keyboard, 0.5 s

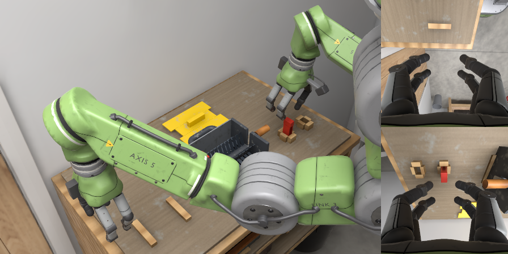R 215 698 840, -11 99 13, -76 -1 -65, 42, tips 19 -29 146, 18 29 146, -18 28 146, -18 -28 146. L -193 642 463, 0 100 1, 64 1 -77, 58, tips 18 37 147, 18 -37 146, -18 -37 147, -18 37 147. Base. Camera 812, -4 67 74, 100 5 0

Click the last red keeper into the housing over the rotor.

R> d1 f11 s1 x8 thumb 0 5 0 index 0 -4 0 middle 0 -4 0 ring 0 4 0 L> x1
